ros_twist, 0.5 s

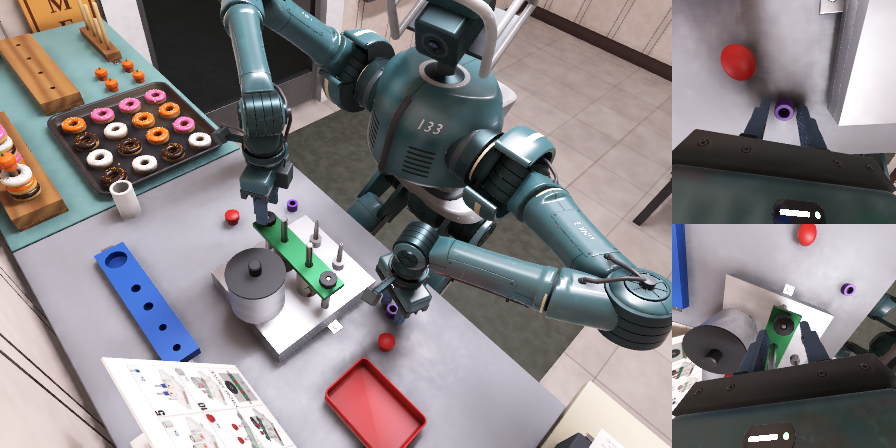R 422 -39 160, 0 0 -100, -82 -58 0, 44. L 308 216 17, 0 0 -100, -26 -97 0, 38. Base. Camera 716 426 771, -46 -45 -76, -76 64 8

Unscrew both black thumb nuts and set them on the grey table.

right_twist: {linear: {x: -0.001, y: 0.001, z: -0.001}, angular: {x: 0.00, y: 0.00, z: -2.03}}
right_gripper: {position: 0.044}
left_twist: {linear: {x: 0.024, y: -0.018, z: 0.098}, angular: {x: 0.00, y: 0.00, z: -0.12}}
left_gripper: {position: 0.044}
cmd_vel: {linear: {x: 0.000, y: 0.000}, angular: {z: 0.000}}
